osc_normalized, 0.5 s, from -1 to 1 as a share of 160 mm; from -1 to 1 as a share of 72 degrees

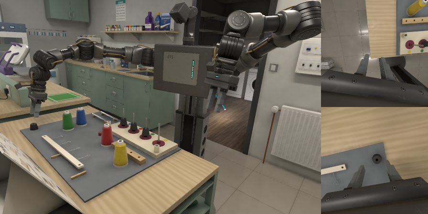R 651 -567 96, 24 -5 -97, -20 -98 0, 54. L 473 310 266, 19 -10 -98, -48 -88 0, 30. Base. Camera 1160 506 476, -82 -49 -30, -53 85 4

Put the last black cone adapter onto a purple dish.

[0.032, -0.056, -0.063, -0.001, -0.004, 0.001, 0.01, 0.000, 0.000, 0.000, 0.000, 0.000, 0.000, 0.46, 0.000, 0.000, 0.000]
